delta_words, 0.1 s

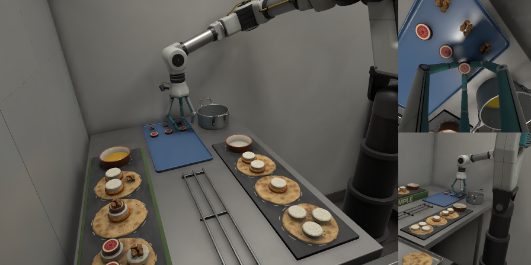R -105 483 1008, 0 100 0, 85 0 53, 31, tips 0 -22 199, 19 11 199, -18 10 199. Base. Camera 499, -3 45 89, 100 7 0

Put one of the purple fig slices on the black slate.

R right 2 up 9 near 5 close 16t500505499i494497499m506497499
